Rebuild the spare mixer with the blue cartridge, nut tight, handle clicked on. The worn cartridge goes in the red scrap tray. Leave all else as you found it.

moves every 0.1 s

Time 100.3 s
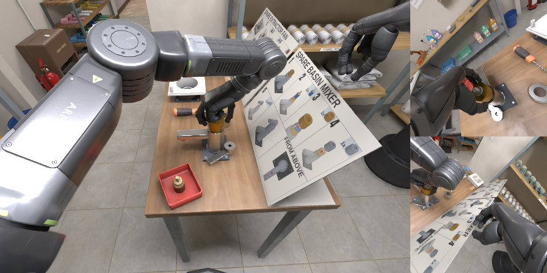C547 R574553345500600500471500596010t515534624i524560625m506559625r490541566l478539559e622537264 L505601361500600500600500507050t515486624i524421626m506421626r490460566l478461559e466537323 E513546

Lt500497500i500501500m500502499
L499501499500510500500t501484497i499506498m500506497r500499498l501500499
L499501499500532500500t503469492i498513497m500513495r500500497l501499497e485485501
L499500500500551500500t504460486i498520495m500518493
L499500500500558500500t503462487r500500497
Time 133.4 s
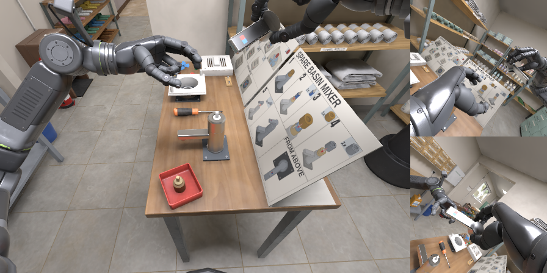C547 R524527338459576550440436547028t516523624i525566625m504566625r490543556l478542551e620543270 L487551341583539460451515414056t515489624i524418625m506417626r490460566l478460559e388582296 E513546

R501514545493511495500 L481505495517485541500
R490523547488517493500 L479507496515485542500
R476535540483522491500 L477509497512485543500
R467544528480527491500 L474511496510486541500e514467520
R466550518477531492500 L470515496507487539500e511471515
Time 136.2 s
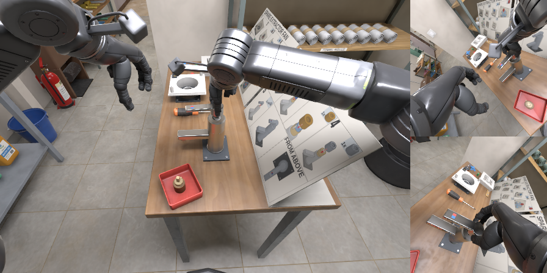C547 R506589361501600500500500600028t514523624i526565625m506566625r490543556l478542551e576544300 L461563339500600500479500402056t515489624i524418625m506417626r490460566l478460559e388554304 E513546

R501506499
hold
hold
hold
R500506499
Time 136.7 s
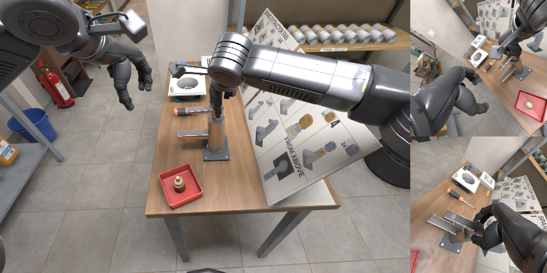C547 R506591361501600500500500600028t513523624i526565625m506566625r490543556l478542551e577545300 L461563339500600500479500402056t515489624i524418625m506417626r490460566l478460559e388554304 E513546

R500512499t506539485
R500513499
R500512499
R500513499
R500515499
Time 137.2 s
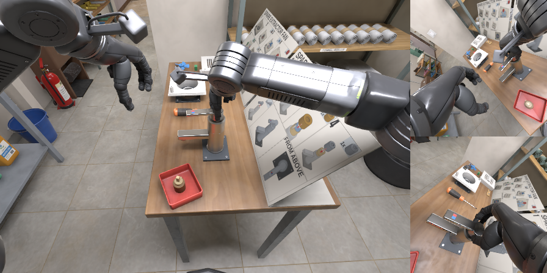C547 R506594362500600501500499600028t513522624i526564625m506566625r490543556l478542551e577547301 L461563339500600500479500402056t515489624i524418625m506417626r490460566l478460559e388554305 E513546

Rt506539484i495481493
hold
hold
R501507499
R501500498
R501498499e499494500
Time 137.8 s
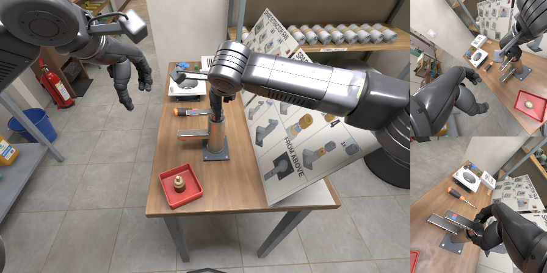C547 R506594361500600500500500600028t512522624i525564625m506566625r490543556l478542551e577547300 L461563339500600500479500402056t515489624i524418625m506417626r490460566l478460559e388554304 E513546

R501497499
hold
R501497499
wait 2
Rt503521495i498490497m500490496
R501498499t499500500i500499500m500499500
R501499499t500499500i500501500m500501500
Rt500499500i500502500m500502500
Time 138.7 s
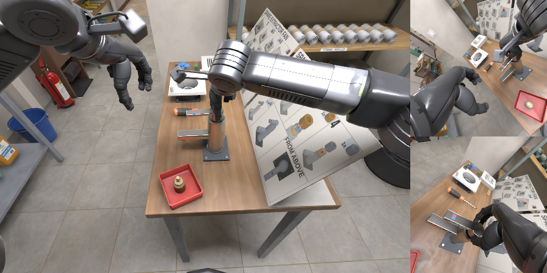C547 R506593361500600500500500600031t512520624i525565625m506567626r490543556l478542551e577546300 L461563339500600500479500402056t515489624i524418625m506417626r490460566l478460559e388554304 E513546

R501501498t500499500i500502500m500502500
R501499498t500499500i500502500m500502500
R501488499t501494500i499510500m500508500r500499504l501498503
R501474498t502491500i499517499m500513499l500499503
R506459491t502487500i499519499m500516499r500498507l500499503
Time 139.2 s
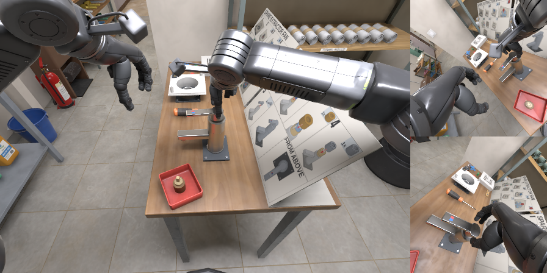C547 R506587361500600500500500600047t513514624i525576626m506576625r490542559l478541553e577543300 L461563339500600500479500402056t515489624i524418625m506417626r490460566l478460559e388554304 E513546

R514452481t502491500i499512500m500512500l501498506
R523457470t501495500i499504500r499500503e526476486
R528468462r500500502l501499504e533480482
R526479465r500500502l500500502e530487483
R519488474
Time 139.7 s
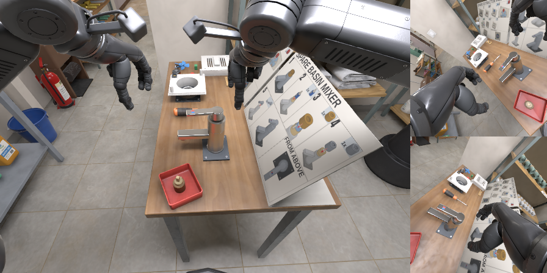C547 R517567346500600501500499600067t515506624i523587625m506588625r490541564l479539559e590532292 L461562339500600500479500402056t515489624i524418625m506417626r490460566l478460559e388554304 E513546

R510496486r500500502
Rr500499501
hold
hold
hold
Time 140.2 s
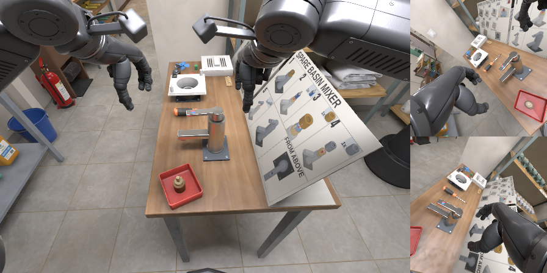C547 R520566343501600500500500600067t515506624i523587625m506588625r490540566l479539559e593532291 L461563339500600500479500402056t515489624i524418625m506417626r490460566l478460559e388554304 E513546

hold
hold
hold
hold
hold
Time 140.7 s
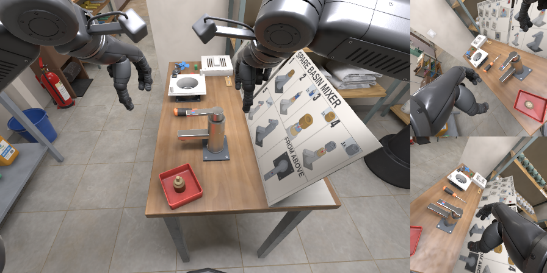C547 R519566343501600500500500600067t515506624i523587625m506588625r490540566l479539559e593532291 L461563339500600500479500402056t515489624i524418625m506417626r490460566l478460559e388554304 E513546

hold
hold
hold
hold
hold
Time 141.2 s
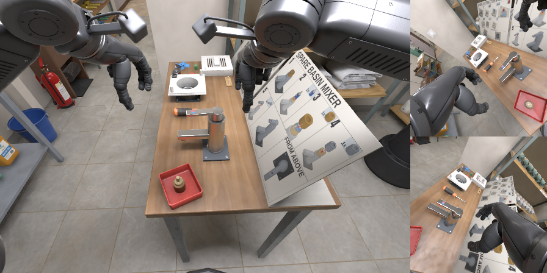C547 R519566343501600500500500600067t515506624i523587625m506588625r490540566l479539559e593532291 L461563339500600500479500402056t515489624i524418625m506417626r490460566l478460559e388554304 E513546

done
